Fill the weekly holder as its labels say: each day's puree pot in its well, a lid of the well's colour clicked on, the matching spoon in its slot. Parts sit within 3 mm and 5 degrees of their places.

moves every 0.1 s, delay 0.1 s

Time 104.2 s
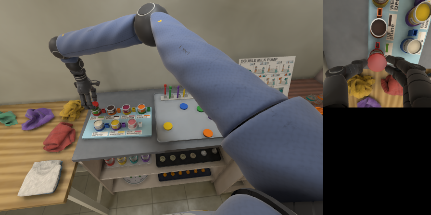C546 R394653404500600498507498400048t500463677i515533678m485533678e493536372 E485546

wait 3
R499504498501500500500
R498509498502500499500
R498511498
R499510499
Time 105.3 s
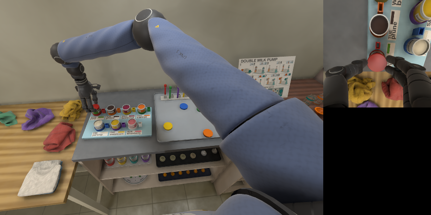C546 R393659404501600499507499400048t500463677i515533678m485533678e492539372 E485546

hold
R500500499
R500500499
hold
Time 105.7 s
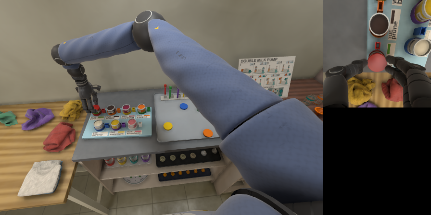C546 R393660404501600499507499400047t500463677i515532678m485533678e492540372 E485546

hold
Rt500502500i500499500m500499500
R500499498t500499500i500500501m500499500
Rt500498500i500502500m500502500
R500498499t500497500i500503500m500503500
R500497499t500497500i500504500m500505500
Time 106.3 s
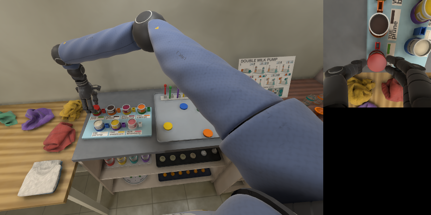C546 R393660404501600499507499400050t500461677i515533678m485534678e492540372 E485546

R500494499t500493500i500509500m500509500
R500489501t500493500i500510500m500509500
R500486504501500501500m500507500
R499488515
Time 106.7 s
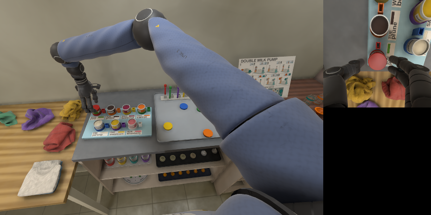C546 R393657404501600500507500400066t500454677i515542678m485543678e492539372 E485546

R499493526i500502500
R498498524
R498502516
R499506507
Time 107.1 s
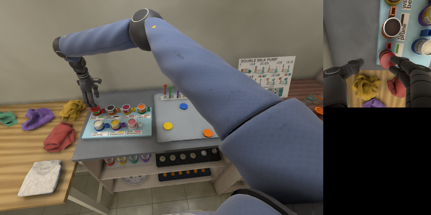C546 R392655414500600500507500400069t500453677i515545678m485545678e489539370 E485546

R500509501
R500511499
R500511499
R500515499
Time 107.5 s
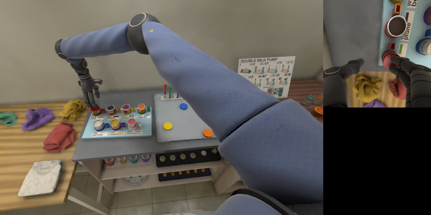C546 R392658416500600499507499400069t500453677i515545677m485545677e487542370 E485546

R500518499i500501501
R500518499i500502502
Rm500502503
hold
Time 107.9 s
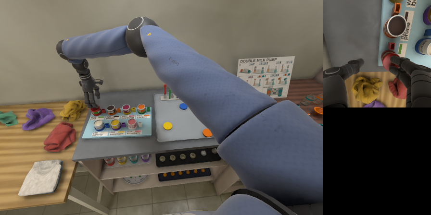C546 R392659416500600496506496400069t500453677i515544676m485544676e485544370 E485546

Ri500503503
R500515498m500503503
R500507498i500504504
R502498498m500503503
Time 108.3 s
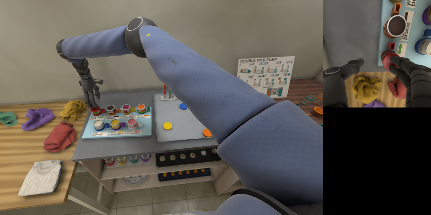C546 R392659416500600495507495400069t500453677i515544677m485544677e485544370 E485546

R513490494505503500500e523484511
R528484489504508500500m500503501
R542482487503511500500i500500499m500500499
R550487485501513500500i500498498m500498499
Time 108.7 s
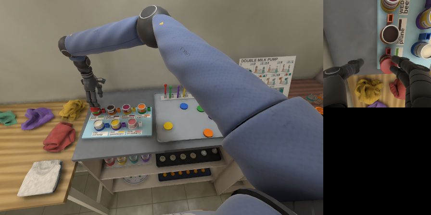C546 R401654413500600499498499400072t500453677i515548680m485548680e496537373 E485546

R553493484500514500500m500498499e554483517
R553496484499514500500m500499499e551482513
R553497483499514500500
R552499483499514500500
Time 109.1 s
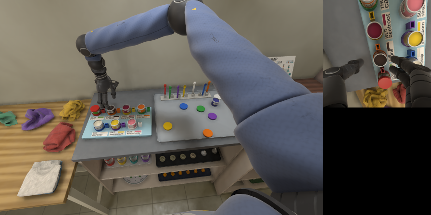C546 R423652407499600501478501402070t500453677i515546678m485546678e520530382 E485546

R552499484498514499500
R553499484498514499500
R552499484499514499500e551502504
R553499484499514499500e549491500
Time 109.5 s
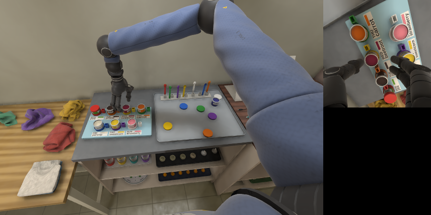C546 R446652400499600500458500409070t500453677i515546678m485546678e545530386 E485546

R552499483499514500500e545483496
R551499484499514500500e547491496
R552499484499513499500e550501496
R553499485499513499500e552504494
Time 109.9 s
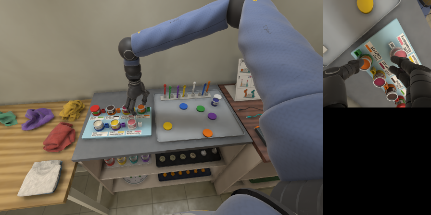C546 R469652394499600500440500420070t500453677i515546678m485546678e566526385 E485546

R553499484499514500500e553505491
R552498484499514500500e553502488
R551499484499514499500
R551499484499514499500
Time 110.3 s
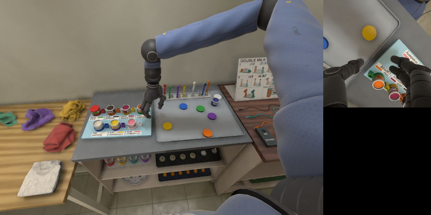C546 R492652387498600500425499434070t500453677i515546678m485546678e590526381 E485546

R551499484499514500500
R552499484499513500500e554505478
R552499484500513499500e553502476
R552499484500514499500e552504473
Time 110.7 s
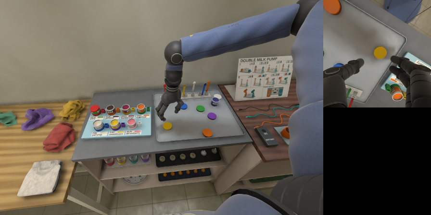C546 R514652381498600500413498451070t500453677i515546678m485546678e613528373 E485546

R552500484499514499500
R552501484499514499500
R552503484500514499500
R552505484500514500500e551513460
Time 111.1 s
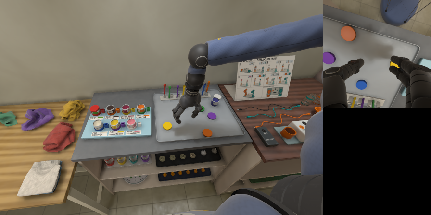C546 R537652375498600500404498471070t500453677i515546678m485546678e636531360 E485546

R551508484500514500500e549514458
R548511484499513499500e544517460
R542516487500512499500e536518464
R533519490500510499500e527518471
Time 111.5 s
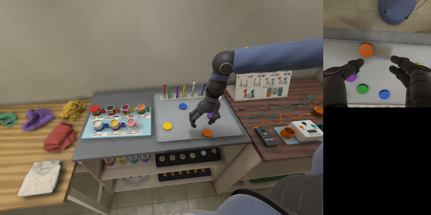C546 R559657369497600500400497491070t500453677i515546678m485546678e656537343 E485546

R522519492500507499500e518519480
R513518495500505500500
R506514497500503500500
R502510498
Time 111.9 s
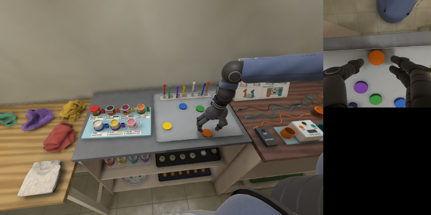C546 R567666366497600500400497501070t500453677i515546678m485546678e665544334 E485546

hold
R499500499
hold
hold
hold
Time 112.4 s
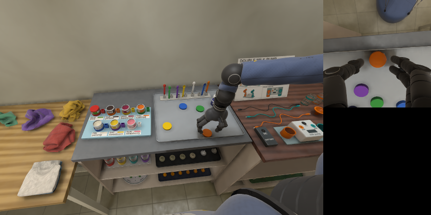C546 R568668366498600500400498502070t500453677i515546678m485546678e665546334 E485546

hold
R499498499
R498498499
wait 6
R499504499t500505500i500495500m500495500
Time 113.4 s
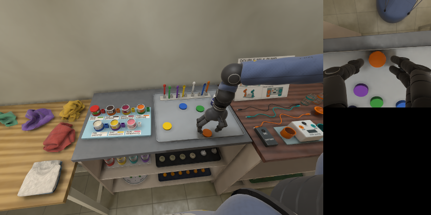C546 R568668366498600500400498502070t500453677i515546678m485546678e665546334 E485546

R499510499
R499513498t500505500i500495500m500495500
R499512498t500505500i500494500m500495500
R499507499t500505500i500494500m500495500
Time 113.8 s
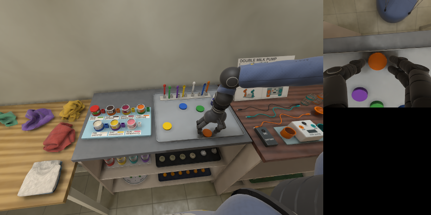C546 R568673366498600500400498502061t500458677i515541679m485541678e664547335 E485546

R499502499t500506500i500494500m500495500
R499501499t500505500i500494500m500495500
Rt500506500i500494500m500495500
Ri500494500m500495500
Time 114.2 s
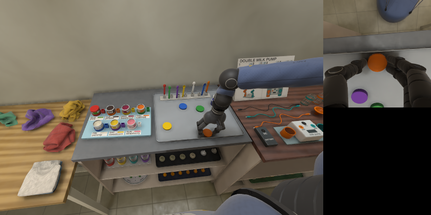C546 R568674367498600500400498502051t500461677i515534679m485535678e664548336 E485546

Rt500501500i500499500m500495500
Rt500503499i500498499m500499499
Rt500506498i500497498m500498499
Rt500506499i500497499
R498499499
R498490499500499501500
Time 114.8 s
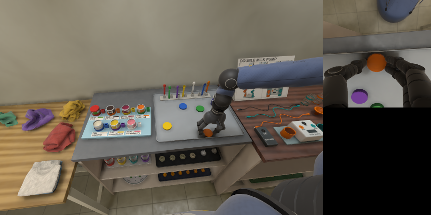C546 R568674366499600500400499502048t500461676i515531678m485533678e663548337 E485546

R497480499500497501500
R493468500501493500500e503487496
R487460501500489500500
R474458506500486500500
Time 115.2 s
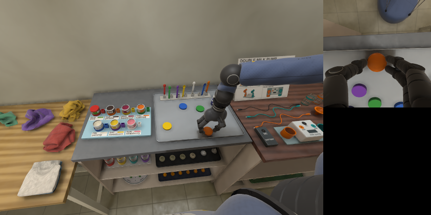C546 R566667366498600500400498496048t500462677i515532678m485533678e664545335 E485546

R463462508500485500500
R455469511499485499500e465478535
R450477512499484499500t500503500i500497500m500497500e460477538
R447484513500484500500e457483537
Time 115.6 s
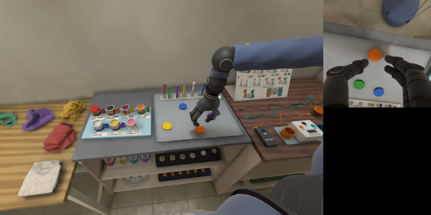C546 R550650371498600499404498472042t500466676i515529678m485531678e648533351 E485546

R446488513500484500500t500504500i500496500m500496500e455487536
R450492512500485500500t500504500i500496500m500496500e456491532
R470496506t500504500i500496500e475496517
Rt500504500i500496500m500496500
